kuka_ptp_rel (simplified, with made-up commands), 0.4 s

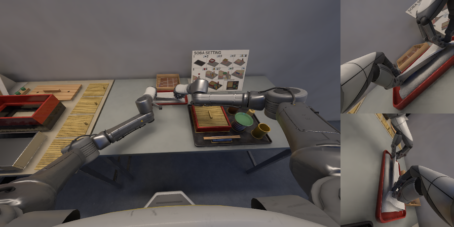R joints 63 45 -84 88 35 -23 19, 762 -100 875, 42 -4 -91, 42 89 16, 0, tips 18 45 133, 26 61 136, 6 55 133, -11 54 131. L joints 38 25 -54 84 -18 -49 69, 773 77 877, 52 0 -85, -84 17 -51, 0, tips 17 -42 135, 26 -56 136, 7 -58 136, -11 -51 131. Torso joints 757. Base. Head -3 50. Camera 134 -5 1451, 64 -3 -77, -5 -100 0

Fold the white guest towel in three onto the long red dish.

R: PTP_REL {A1 -1.82, A2 0.19, A3 1.41, A4 1.21, A5 -2.73, A6 -0.96, A7 0.85}
R: SET_thumb({thumb_x 0.1, thumb_y 1.0, thumb_z 0.1})
R: SET_index({index_x 0.0, index_y -2.7, index_z 0.5})
R: SET_middle({middle_x 0.0, middle_y -1.1, middle_z 0.3})
R: SET_ring({ring_x 0.0, ring_y -0.9, ring_z 0.0})
L: PTP_REL {A1 -1.25, A2 -0.21, A3 0.17, A4 0.38, A5 -2.52, A6 0.28, A7 0.87}
